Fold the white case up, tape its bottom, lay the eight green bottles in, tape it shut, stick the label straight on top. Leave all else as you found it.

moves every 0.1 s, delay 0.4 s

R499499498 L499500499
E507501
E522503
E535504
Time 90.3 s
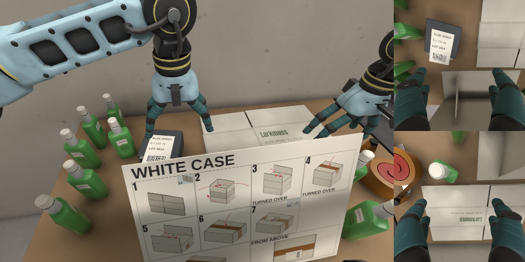C547 R592582332500600500401500486112t519434631i519566631m481566631r481434631e624525262 L494568326500600500599500514112t519566631i519434631m481434631r481566631e425530296 E492548

L499499498 E533504
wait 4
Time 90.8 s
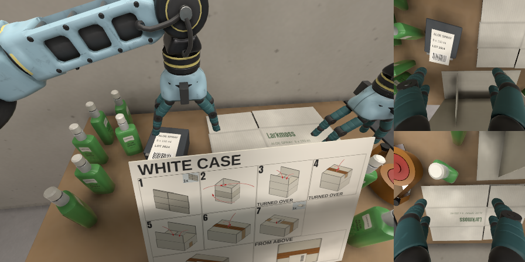C548 R600581324500600500400500494112t519434631i519566631m481566631r481434631e626525252 L501568327500600500600500506112t519566631i519434631m481434631r481566631e431530302 E497548

hold
hold
hold
R499498499 L499498499
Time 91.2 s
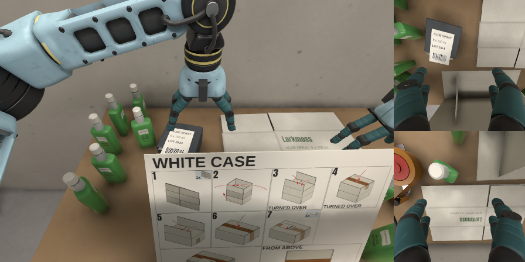C548 R604581319500600500400500500112t519434631i519566631m481566631r481434631e626525246 L506568326500600500600500500112t519566631i519434631m481434631r481566631e434530306 E500549

R499494499e500494501 L499494499e501495500
R499488499e500489501 L499489499e501489500
R499482499e500482501 L499482499e500483500
R499477498e500478501 L499477499e501478500
R499472498e500474501 L499472499e501475500
R499467498e499471501 L499468499e502471500
R499468499e499471501 L499469498e501472500
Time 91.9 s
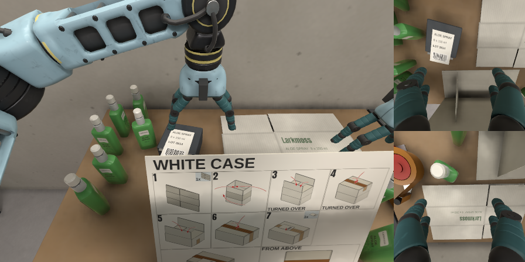C548 R604581319500600500400500500112t519434631i519566631m481566631r481434631e626525246 L506568326500600500600500500112t519566631i519434631m481434631r481566631e434530306 E500549

R499471499e499473501 L498471498e501473500
R499474499e500475501 L498474498e501475500
R499475499e500476501 L498475499e500476500
R499474498e500475501 L499475499e501476500
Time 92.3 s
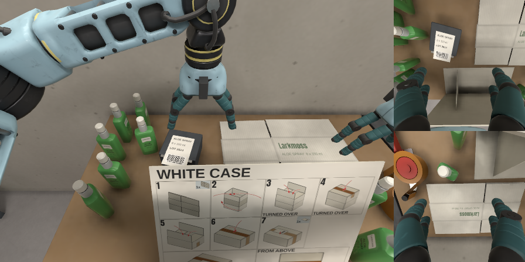C548 R604580319500600500400500500112t519434631i519566631m481566631r481434631e626524246 L506566327500600500600500500112t519566631i519434631m481434631r481566631e434529306 E500549

R499475498e500475501 L499475499e501476500
R499475498e500475501 L499476499e501476500
R499476498e500476501 L499476499e501476500
R499476499e500476501 L499476499e501477500
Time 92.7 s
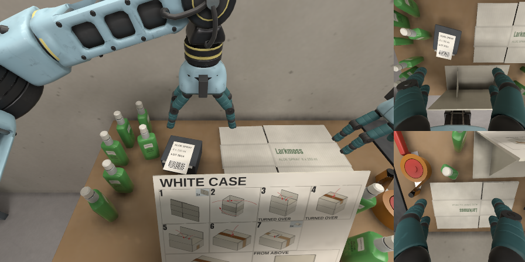C548 R604579319500600500400500500112t519434631i519566631m481566631r481434631e626524246 L506566326500600500600500500112t519566631i519434631m481434631r481566631e434529306 E500549

R499476499e500476501 L499476499e501477500
R499476499e500476501 L499476499e500477501
R499475498e500475501 L498475499e500475500
R499473498e500475501 L498474498e500475500
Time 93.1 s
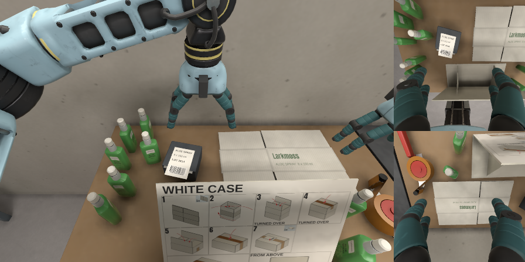C548 R604579319500600500400500500112t519434631i519566631m481566631r481434631e626524245 L506566327500600500600500500112t519566631i519434631m481434631r481566631e434529306 E500549

R499474498e500475501 L498475498e500476500
R499475498e500475501 L499475498e501476501
R499475499e500474501 L499475499e501475501
R499472499e500473501 L499473499e501473500
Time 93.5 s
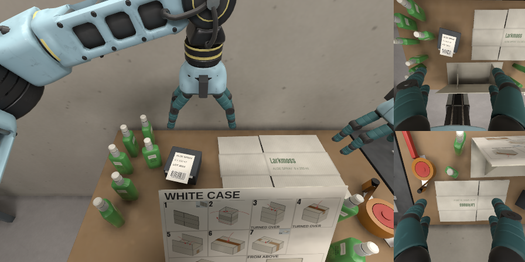C548 R604580319500600500400500500112t519434631i519566631m481566631r481434631e626524245 L506566327500600500600500500112t519566631i519434631m481434631r481566631e434529306 E500549

R499473499e500473501 L499473499e501474500
R499473498e500473501 L499473499e501474500
R499474498e500474501 L499474498e501475500
R499476498e500475501 L499477498e500476500
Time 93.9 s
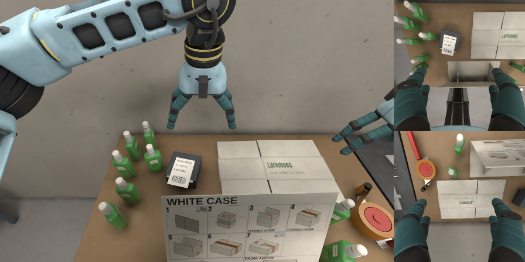C548 R604580319500600500400500500112t519434631i519566631m481566631r481434631e626526245 L506566326500600500600500500112t519566631i519434631m481434631r481566631e434530306 E500549

R499481498e501478501 L498481498e499478501
R499487498e501484501 L498487499e500485501
hold
hold
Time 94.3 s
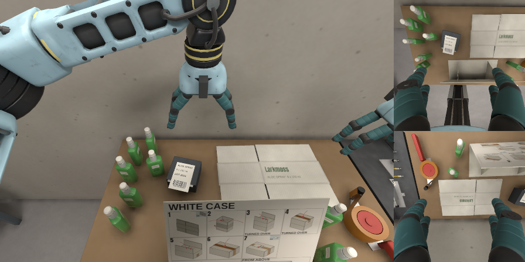C548 R604580319500600500400500500112t519434631i519566631m481566631r481434631e626524245 L506566326500600500600500500112t519566631i519434631m481434631r481566631e434529306 E500549

R499498499
hold
hold
hold
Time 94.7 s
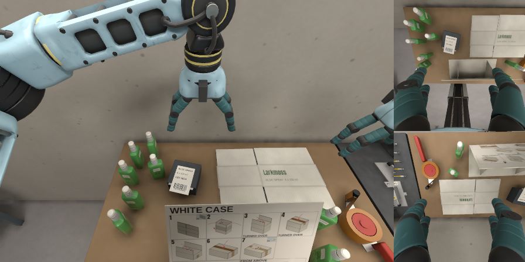C548 R604582319500600500400500500112t519434631i519566631m481566631r481434631e626525245 L506568326500600500600500500112t519566631i519434631m481434631r481566631e434530306 E500549

R497499498
R493500499501499503500
R484502501503498509500e501503499
R472504504506496518500e503507496
R459503507508495526500e504509495
R446499510512494534500e505514494
R436491515516495541500e506519494
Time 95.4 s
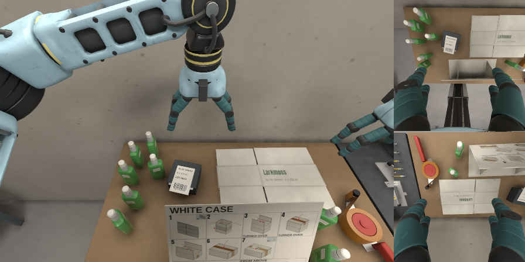C548 R603582319498600500400498499112t519434631i519566631m481566631r481434631e627526245 L506568326500600500600500500112t519566631i519434631m481434631r481566631e434530306 E500549

R429479521520498547500e507523493
R428464528523503552500e507527496
R434451535525510555500
R446442542524518556500
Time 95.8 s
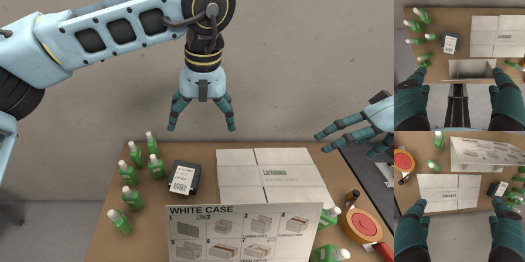C548 R588583322467594509406468491112t519434631i519566631m481566631r481434631e628529243 L506568326500600500600500500112t519566631i519434631m481434631r481566631e434530306 E500549

R463440547519525554500
R479449548512531549500
R489466545502534541500
R492488537493533531500
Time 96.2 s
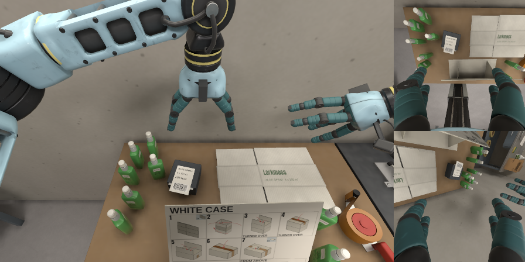C548 R564570333422554532439424480112t519434631i519566631m481566631r481434631e630538242 L506568327500600500600500500112t519566631i519434631m481434631r481566631e434530306 E500549

R490510527484530520500
R488531517478526505500
R489548509474521489500e497514522 Le502500500
R493562500471513472500e497510526
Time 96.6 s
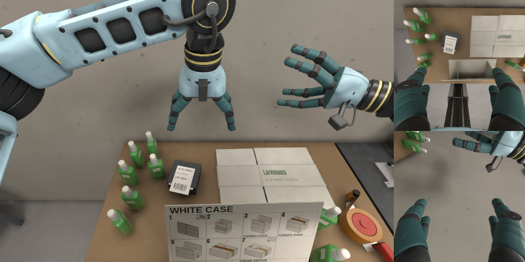C548 R556552350423504564481403483112t519434631i519566631m481566631r481434631e631546246 L506568326500600500600500500112t519566631i519434631m481434631r481566631e434530306 E500549

R499565492470504460500e494506531
R504562483469494454500e494503532
R508553474470486453500e492499533
R510542466470479455500
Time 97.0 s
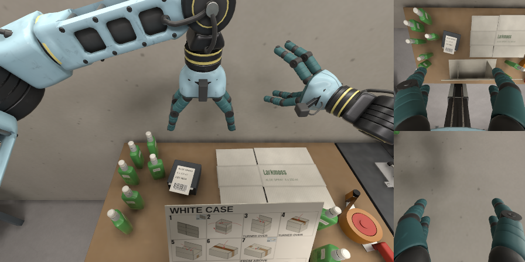C548 R554564357446519582485402513112t519434631i519566631m481566631r481434631e630552252 L506568326500600500600500500112t519566631i519434631m481434631r481566631e434530306 E500549

R510531460471474459500
R510520457471471465500
R511511457472470470500e490493527
R511503460474471475500e490491524
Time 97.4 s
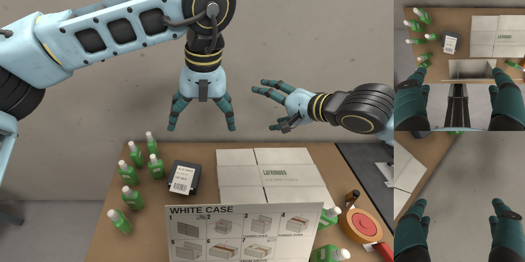C548 R556586351465569563437432539112t519434631i519566631m481566631r481434631e628552262 L506568326500600500600500500112t519566631i519434631m481434631r481566631e434530306 E500549

R511498465477473480500e490490520 Le500499500
R509495470481477485500
R507494477485483489500
R504494484490489492500
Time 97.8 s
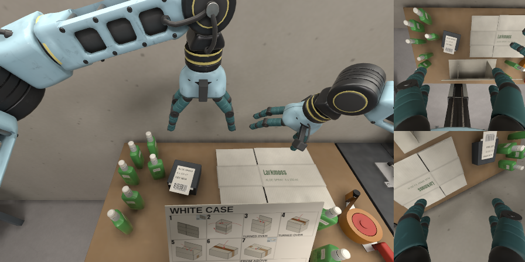C548 R561594336484595527406477526112t519434631i519566631m481566631r481434631e625550270 L506568326500600500600500500112t519566631i519434631m481434631r481566631e434530306 E500549

R501496492494494496500
R500498497498498498500
hold
hold
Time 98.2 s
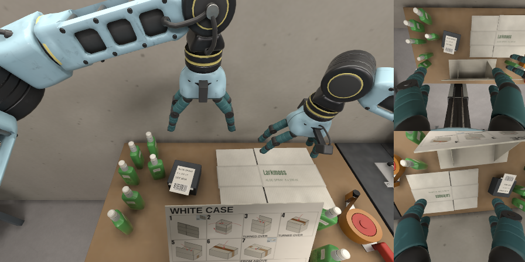C548 R565593326497600503400497503112t519434631i519566631m481566631r481434631e623548274 L506568326500600500600500500112t519566631i519434631m481434631r481566631e434530306 E500549

hold
hold
hold
R497499498
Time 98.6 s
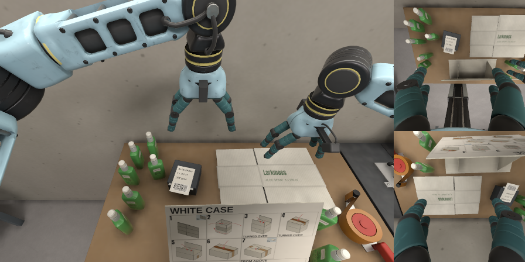C548 R565592325500600500400500499112t519434631i519566631m481566631r481434631e622548275 L506568326500600500600500500112t519566631i519434631m481434631r481566631e434530306 E500549

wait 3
R499499498 L496502498t500499500i500501500m500501500r500499500
L482517496t500488500i500512500m500512500r500488500
L465534493t500488500r500488500
L451547491498500500500t500489500i500511500m500511500r500489500
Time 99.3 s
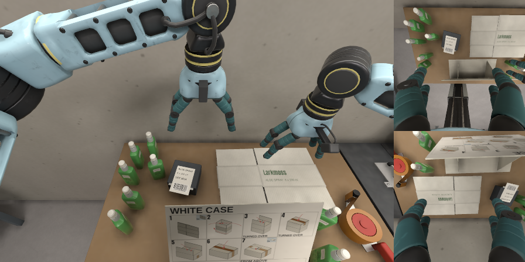C548 R565592324500600500400500499112t519434631i519566631m481566631r481434631e622548275 L506568326500600500600500500112t519566631i519434631m481434631r481566631e434530306 E500549

L445551490495500500500t500489500i500511500m500511500r500489500
L445552490489501500500t500489500i500511500m500511500r500489500
R499499499 L447553491484501501500t500489500i500511500m500511500r500489500
L449553491481501501500t500489500i500511500m500511500r500489500
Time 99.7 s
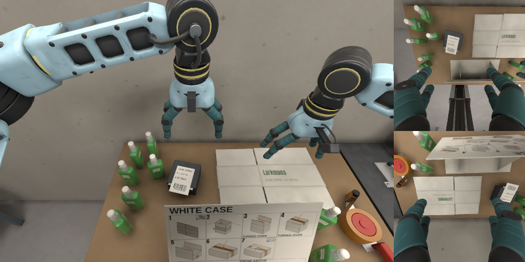C548 R565592324500600500400500499112t519434631i519566631m481566631r481434631e622548275 L497577325500600500600500500093t519554631i519445631m481445631r481555631e423535305 E500549

L449553492480501501500t500489500i500511500m500511500r500489500
L448553492480501501500t500490500i500511500m500511500r500489500
L447553491480501501500t500495500i500505500m500505500r500495500
L447553491480502501500t500497500i500505500m500505500r500495500
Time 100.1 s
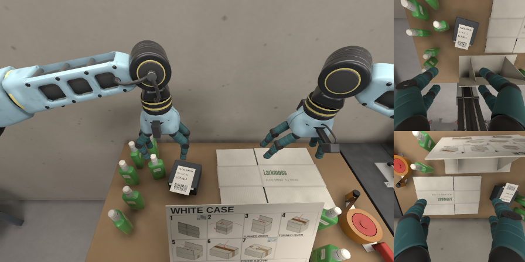C548 R565592324500600500400500499112t519434631i519566631m481566631r481434631e623548275 L479596322500599484600500499066t519540631i519458631m481458631r481542631e409546300 E500549

L447553491481502501500t500497499i500504499m500504499r500496499
L448553491482501501500t500493498i500510498m500510498r500490498
L451549492485501501500t500500499i500502500m500502500r500498500
L466534493490501501500t500502500
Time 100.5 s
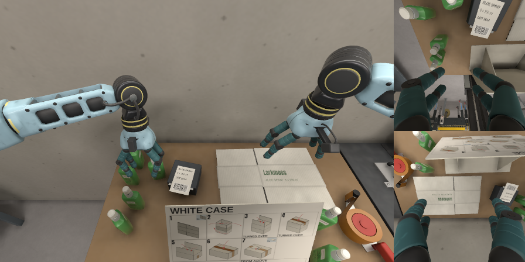C548 R565592324500600500400500499112t519434631i519566631m481566631r481434631e623548275 L461614319499592461600500498049t519531631i519467632m481467632r481533632e401556294 E500549

L482517496t500503501
hold
L500500499501500500500i500499500m500499500r500501500
hold
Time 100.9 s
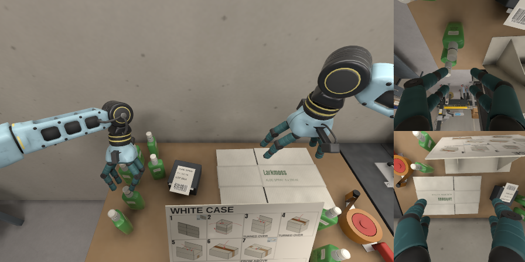C548 R565592324500600500400500499112t519434631i519566631m481566631r481434631e623548275 L446630316499583444600499497040t519528630i519472631m481472631r481528631e399561291 E500549

hold
hold
hold
L500499498
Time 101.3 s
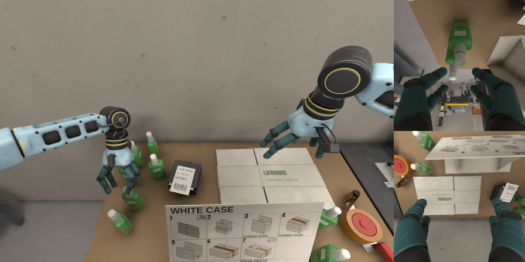C548 R565592324500600500400500499112t519434631i519566631m481566631r481434631e623548275 L443632316498582443600500496044t519530631i519470631m481470631r481530631e399563290 E500549

hold
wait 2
L500518497
L501534496500499500500
L501537496
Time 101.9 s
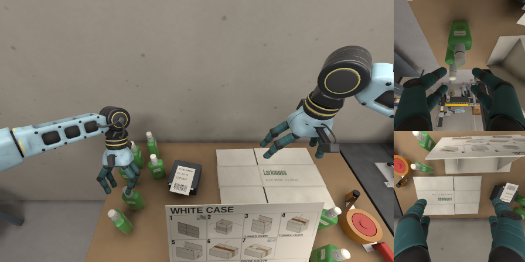C548 R565592324500600500400500499112t519434631i519566631m481566631r481434631e623548275 L444632315498582443600500496044t519530631i519470631m481470631r481530631e399563290 E500549

L500525498
L500512499
hold
hold
hold
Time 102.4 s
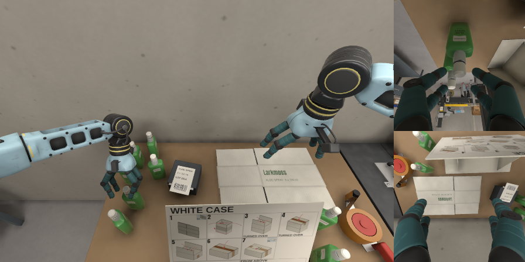C548 R565592324500600500400500499112t519434631i519566631m481566631r481434631e623548275 L444642315499582442600500497044t519530631i519470631m481470631r481530631e401568291 E500549

hold
Lt500495500i500505500m500505500r500495500
hold
Lt500495500i500505500m500505500r500495500
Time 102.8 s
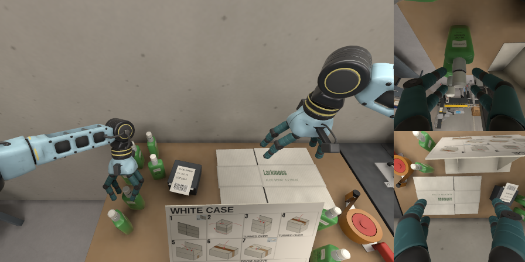C548 R565592324500600500400500499112t519434631i519566631m481566631r481434631e623548275 L444644315499582443600500497044t519530631i519470631m481470631r481530631e401568291 E500549

Lt500495500i500506500m500506500r500494500
Lt500495500i500506500m500506500r500494500
Lt500495500i500506500m500506500r500494500
Lt500495500i500506500m500506500r500494500
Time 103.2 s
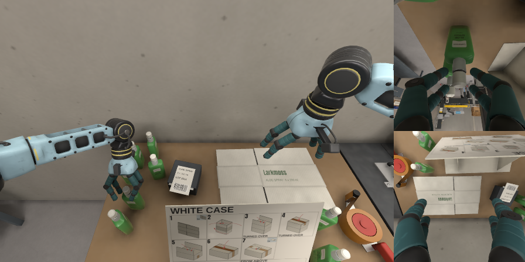C548 R565592324500600500400500499112t519434631i519566631m481566631r481434631e623548275 L444644315499582443600500497035t519525631i519474631m481474631r481526631e401568291 E500549

Lt500495500i500506500m500506500r500494500
Lt500499500i500501500m500506500r500494500
Lt500501500m500506500r500494500
Lm500506500r500494500
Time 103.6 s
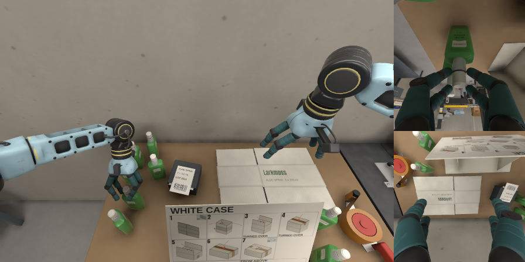C548 R565592324500600500400500499112t519434631i519566631m481566631r481434631e623548275 L444644315499582443600500497023t519519631i519480631m481481631r481519631e401568291 E500549

Lm500506500r500494500
Lm500506500r500494500
Lm500506500r500494500
Lt500497499i500505498m500503498r500497498
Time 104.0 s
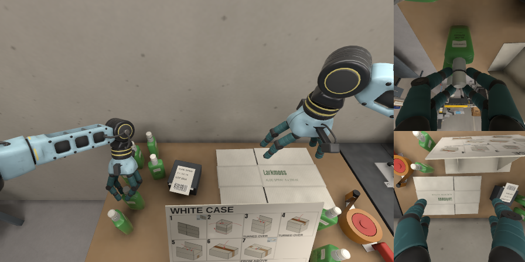C548 R565592324500600500400500499112t519434631i519566631m481566631r481434631e623548275 L444644315499582443600500497023t519520631i519480632m481488631r481512631e401568291 E500549

Lt500494498i500510497m500506496r500494496
Lt500491497i500514495m500510494r500490494
hold
hold
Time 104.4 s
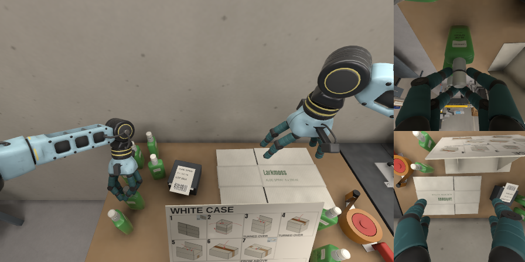C548 R565592324500600500400500499112t519434631i519566631m481566631r481434631e623548275 L444644315499582443600500497020t519518631i519482631m481494630r481506630e401568291 E500549

L500498498t500487495i500520491m500516491r500484491
L500496499t500480491i500530484m500526483r500474483
L500492499t500478490i500533482m500528481r500472481
L500487499e498492501
L500476499
L503467497
L522469491
L544479483
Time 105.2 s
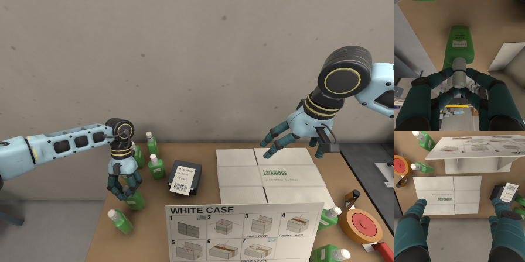C548 R565592324500600500400500499112t519434631i519566631m481566631r481434631e623548275 L444643315499582443600500497018t519517630i519483631m481495629r481505629e401567290 E500549

L562486477
L564490475
L546493482
L524496490
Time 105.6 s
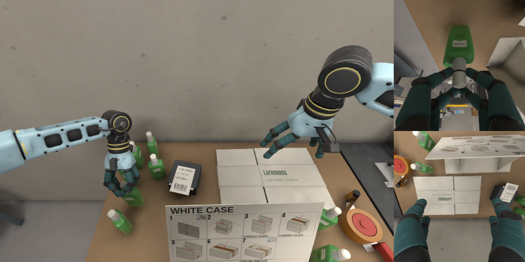C548 R565592324500600500400500499112t519434631i519566631m481566631r481434631e623548275 L448633313499582443600500497018t519517630i519483631m481495629r481505629e400563291 E500549

hold
hold
hold
hold
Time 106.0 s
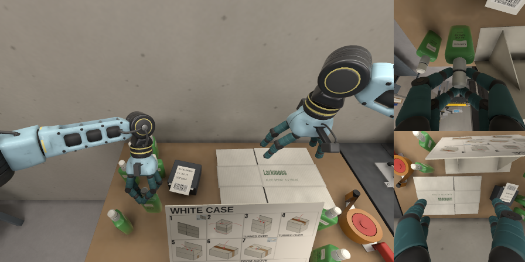C548 R565592324500600500400500499112t519434631i519566631m481566631r481434631e622548275 L466630306498582443600500497018t519517630i519483631m481495629r481505629e406565296 E500549

hold
L500515499
L499529499
L499535499
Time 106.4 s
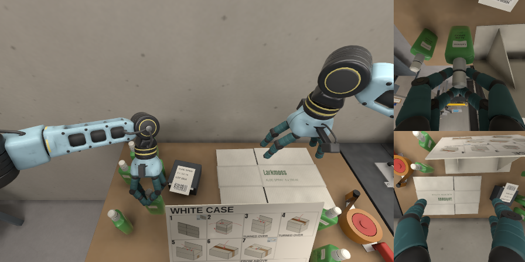C548 R565592324500600500400500499112t519434631i519566631m481566631r481434631e623548275 L468630306499582443600500497018t519517630i519483631m481495629r481505629e407565296 E500549

L499529499e507509502
L500520499
L500513499
L500507499
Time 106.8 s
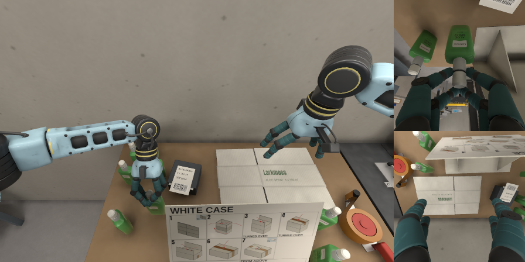C548 R565592324500600500400500499112t519434631i519566631m481566631r481434631e623548275 L467636306499582442600500497018t519517630i519483631m481495629r481505629e408568296 E500549

hold
hold
hold
Rt500506500i500494500m500494500r500506500 Lt500484494i500526488m500521487r500479487
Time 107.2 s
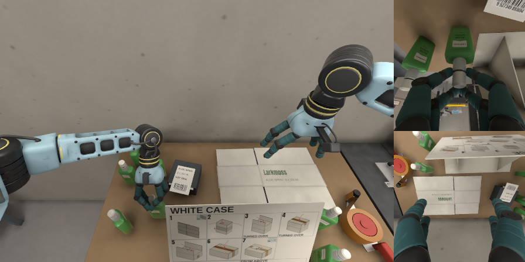C548 R565592324500600500400500499112t519434631i519566631m481566631r481434631e623548275 L467643306499582442600500497018t519517630i519483631m481495629r481505629e410570296 E500549

Rt500512500i500488500m500488500r500512500 Lt500495498i500509497m500508496r500492496
Rt500512500i500488500m500488500r500512500 Lt500501500i500499500m500499500r500501500
Rt500511500i500489500m500489500r500511500 Lt500503500i500497500m500497500r500503500
Rt500511500i500489500m500489500r500511500 Lt500505500i500495500m500495500r500505500
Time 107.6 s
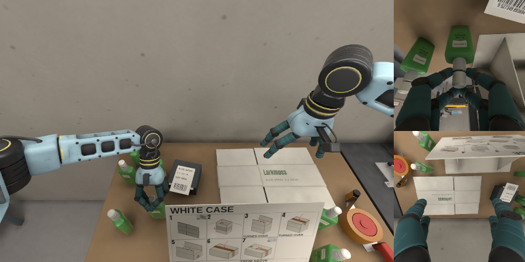C548 R565592324500600500400500499112t519436631i519565631m481565631r481435631e623548275 L467643306499582443600500497018t519517630i519483631m481495629r481505629e410570296 E500549

Rt500511500i500489500m500489500r500511500 L499500499t500515500i500486500m500479501r500521501
Rt500511500i500489500m500489500r500511500 Lt500515500i500489500r500521501
Rt500511500i500489500m500489500r500511500 Lt500507501i500494500m500484501
Rt500511500i500489500m500489500r500511500 Lt500499501m500492500r500508500
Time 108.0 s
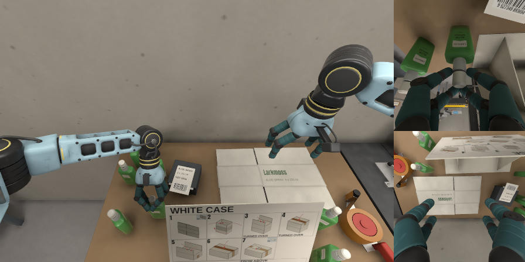C548 R565592324500600500400500499087t519449631i519552631m481552631r481448631e623548275 L467643306499582443600500497024t519520630i519480631m481492630r481508630e410570296 E500549

Rt500505500i500489500m500489500r500510500 Lt500496500
Rt500505500i500495500m500495500r500505500
Rt500501499i500499499m500499499r500501499 Lt500499500m500499500
Rt500506499i500493499m500493499r500507499
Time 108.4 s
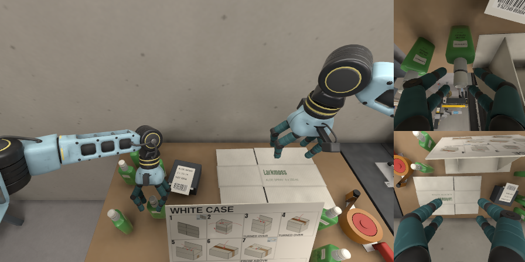C548 R565592324500600500400500499059t519464631i519539632m481539632r481461632e623548275 L467643306499582443600500497048t519533631i519470631m481473631r481527631e410570296 E500549

Rt500501500i500499500m500499500r500501500
Rt500504499i500494499m500494499r500506499 L500499498
Rt500499500i500501500m500501500r500499500 L500494498
L499486499
L499473501
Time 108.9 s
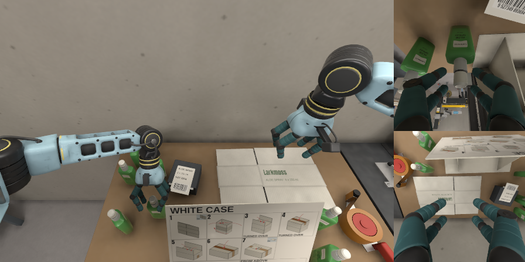C548 R565592324500600500400500499043t519471631i519530631m481530631r481470631e623548275 L467643306499582443600500497044t519530631i519470631m481471631r481529631e410570296 E500549

Rr500499500 L497461504502500500500
L487454509509499500500
L474451515517499500500
L464451518522499500500
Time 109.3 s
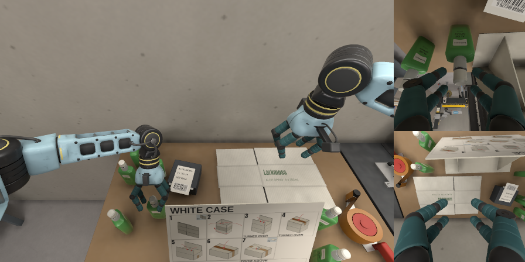C548 R565592324500600500400500499042t519471631i519529631m481529631r481470631e623548275 L467641306499582443600500497044t519530631i519470631m481470631r481529631e409568296 E500549

L460452519524499500500
L459452519524499500500
L460452520524498500500
L461452521524498500500
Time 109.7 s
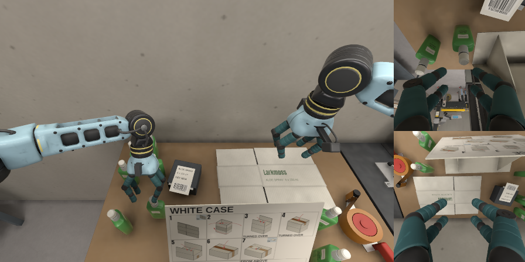C548 R565592324500600500400500499043t519471631i519530631m481530631r481470631e622548275 L462625310499589454600500498044t519530631i519470631m481470631r481529631e399559291 E500549

L463456519524499500500
L474469513517499501500
L486484505
L496495501
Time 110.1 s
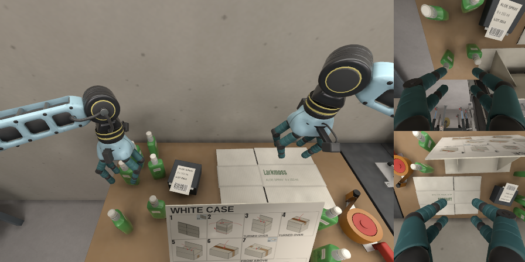C548 R565592324500600500400500499043t519471631i519530631m481530631r481470631e623548275 L450611317500598478600500500044t519530631i519470631m481470631r481529631e390552282 E500549

hold
hold
hold
hold
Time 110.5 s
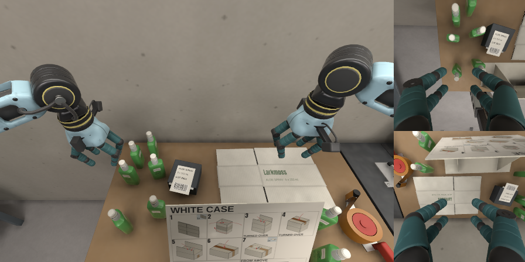C548 R565592324500600500400500499043t519471631i519530631m481530631r481470631e623548275 L440599323500600500600500501044t519530631i519470631m481470631r481529631e384549272 E500549

R501499497 L500500497
hold
hold
hold
